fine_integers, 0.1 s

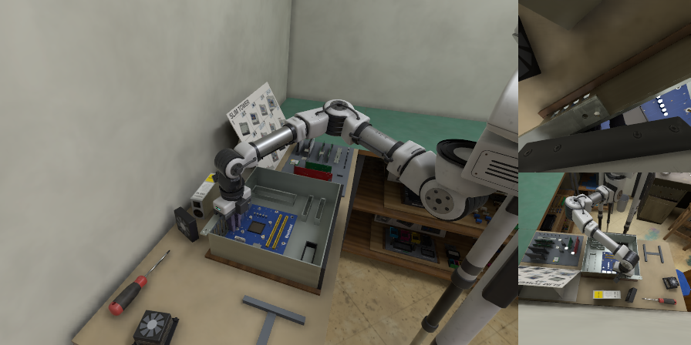R 696 273 16, 0 0 -100, 7 -100 0, 13. Base. Camera 228 666 623, 56 -61 -56, -73 -68 0
69590,27311,1642,31356,1156,-44,1288,0,0,0

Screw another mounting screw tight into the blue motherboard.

68239,27420,1600,31349,1134,-22,1269,10,-17,-8
